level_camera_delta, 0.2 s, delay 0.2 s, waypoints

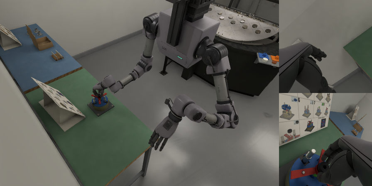R -277 1052 960, -1 100 1, -90 -2 44, 30, tips 15 24 125, 22 69 125, 5 68 126, -12 42 58, -28 40 53. L 144 784 443, 0 100 0, 74 0 67, 96, tips 15 12 123, 26 -105 124, 5 -106 125, -16 -106 122, -40 -102 103. Base. Camera 1193, 4 72 69, 100 -5 0

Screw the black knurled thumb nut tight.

R500499499499397500499t501501500i500499500m500500500r500498506l501498506 L499500500500500500500 B500500500
